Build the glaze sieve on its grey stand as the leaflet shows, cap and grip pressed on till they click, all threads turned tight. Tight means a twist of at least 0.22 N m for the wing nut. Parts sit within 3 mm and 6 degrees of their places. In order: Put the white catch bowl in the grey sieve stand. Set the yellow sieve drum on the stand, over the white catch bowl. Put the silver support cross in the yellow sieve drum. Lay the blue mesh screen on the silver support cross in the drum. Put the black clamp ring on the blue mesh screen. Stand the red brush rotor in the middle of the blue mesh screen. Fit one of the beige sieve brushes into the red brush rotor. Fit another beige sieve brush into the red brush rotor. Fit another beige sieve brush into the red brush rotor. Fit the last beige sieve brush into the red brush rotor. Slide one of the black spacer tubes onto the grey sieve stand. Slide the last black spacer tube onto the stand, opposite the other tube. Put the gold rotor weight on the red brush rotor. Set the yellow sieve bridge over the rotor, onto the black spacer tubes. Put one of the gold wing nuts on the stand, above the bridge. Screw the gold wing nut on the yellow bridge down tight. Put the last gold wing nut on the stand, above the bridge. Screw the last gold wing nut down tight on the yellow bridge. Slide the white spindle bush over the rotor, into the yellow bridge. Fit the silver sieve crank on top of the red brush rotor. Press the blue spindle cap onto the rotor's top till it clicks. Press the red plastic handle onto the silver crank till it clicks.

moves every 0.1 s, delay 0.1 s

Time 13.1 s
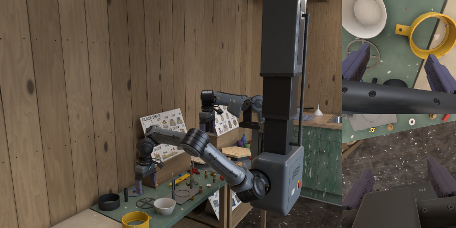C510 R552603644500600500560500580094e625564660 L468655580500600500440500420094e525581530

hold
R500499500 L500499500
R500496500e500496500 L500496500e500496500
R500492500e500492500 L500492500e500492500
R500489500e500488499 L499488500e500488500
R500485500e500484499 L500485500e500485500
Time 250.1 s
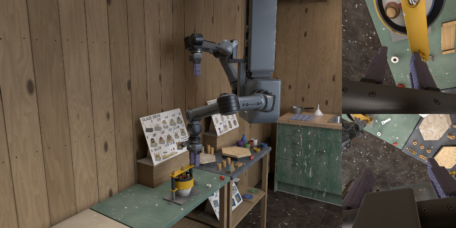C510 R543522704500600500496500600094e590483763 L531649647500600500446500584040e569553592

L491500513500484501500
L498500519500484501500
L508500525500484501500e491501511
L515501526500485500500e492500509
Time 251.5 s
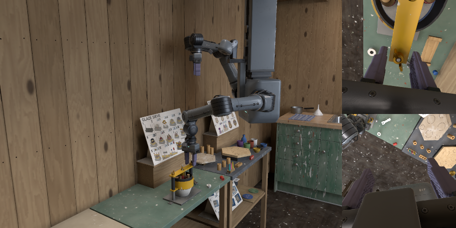C510 R543522704500600500496500600094e590482763 L528653657500600500420500560034e563556599

hold
hold
hold
hold
L500500501500504500500
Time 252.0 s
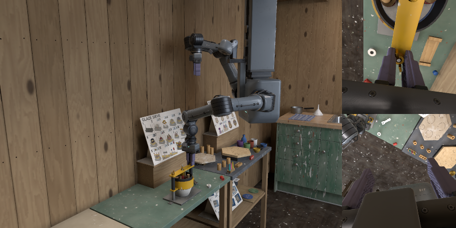C510 R543522704500600500496500600094e590482763 L528653657500600500420500560016e563556599

L500500501500521500500
L500500501500539500500
L500500501500547500500
L500499501500549500500e498489504
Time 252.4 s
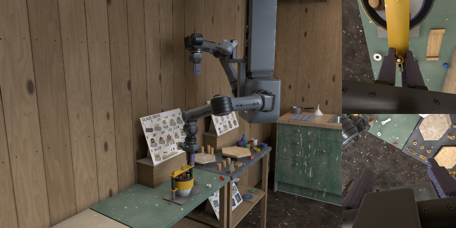C510 R543522704500600500496500600094e590482763 L528653657500600500450500586016e563554599

L501499500500550500500
L501499500499549500500
L501499500499549500500
L501499499500549500500e499489504
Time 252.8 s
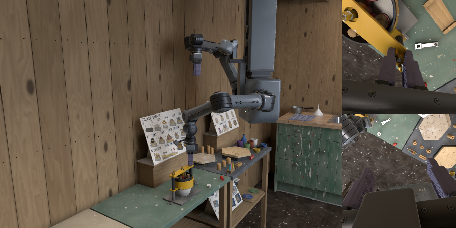C510 R543522704500600500496500600094e590482763 L528653657500600500522500597016e562550601

L501499499500546500500
L501499499500542500500
L500499498499538500500
L500499498499534500500
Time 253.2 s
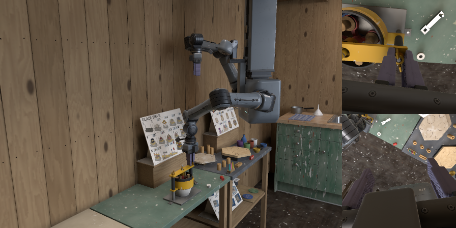C510 R543522704500600500496500600094e590483763 L528653657500600500578500563016e562546603

L500499498500528500500
L500499498500523501500e500493502
L500499498499519501500
L500499498499514501500
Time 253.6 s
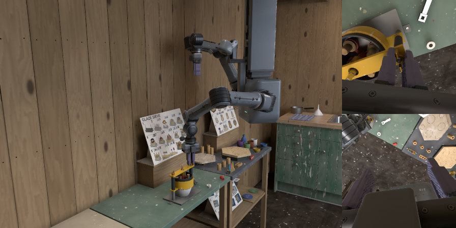C510 R543522704500600500496500600094e590482763 L529653657500600501595500530016e562544604

L500499498499509500500
hold
hold
L500499498499517501500
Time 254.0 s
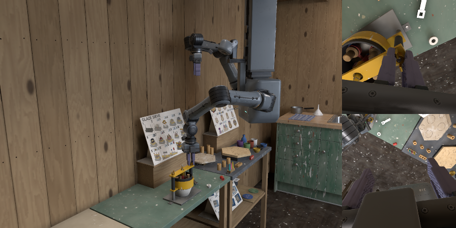C510 R543522704500600500496500600094e590482763 L529653657500600501598499522016e561544604

L500499498499528501500
L500499498499521501500
hold
hold
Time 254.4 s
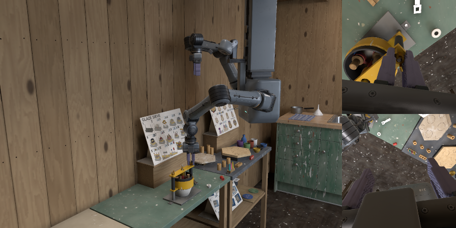C510 R543522704500600500496500600094e590482763 L529653657500600500600500499017e561543604

L499499498500505500513
hold
hold
hold
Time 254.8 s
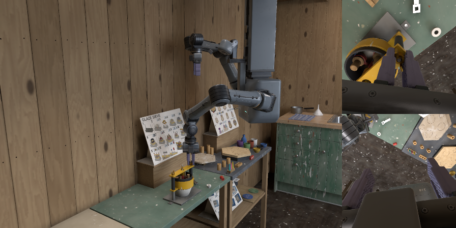C510 R543522704500600500496500600094e590482763 L529653657500600501600500497023e561543604

L500500500
hold
hold
hold
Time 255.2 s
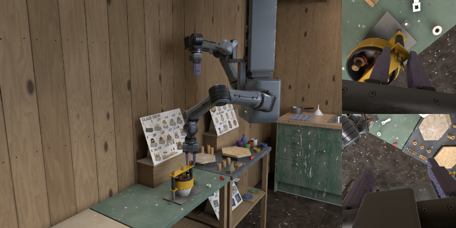C510 R543522704500600500496500600094e590482763 L528653657500600500600500495030e561542604

L500490500
L502480500
L509477502499498500500
L520481504499496500514
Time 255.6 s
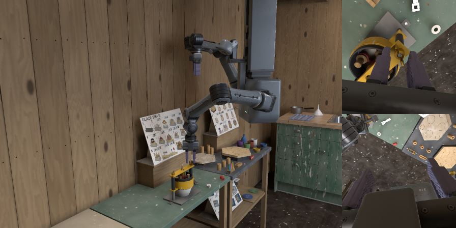C510 R543522704500600500496500600094e590482763 L529647657500600500600500495030e563539603

L528493506500494500500e507494492
L533509506500494500500e503503494
L531527506500495499500e496515500
L525539506500495499500e493531499
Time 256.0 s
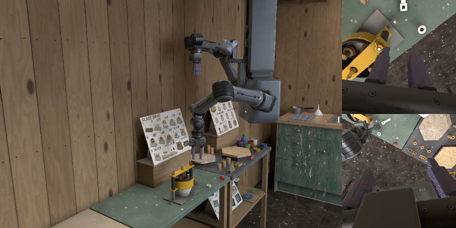C510 R543522704500600500496500600094e590482763 L542647659499600500600501503044e564540601

L521546505500496500500e493540498
L519549504500496500500
L517549504500496500500
L517546504501497500500e498537503
